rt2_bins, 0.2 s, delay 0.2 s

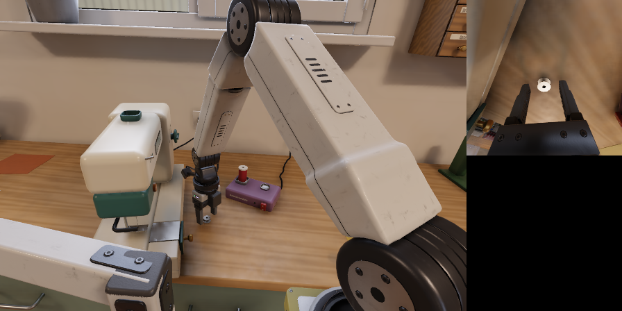R 484 243 882, 0 0 -100, 80 -60 0, 44. Camera -46 155 1348, 89 3 -46, 6 -100 3

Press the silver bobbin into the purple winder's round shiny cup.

0 128 128 128 128 128 128 91
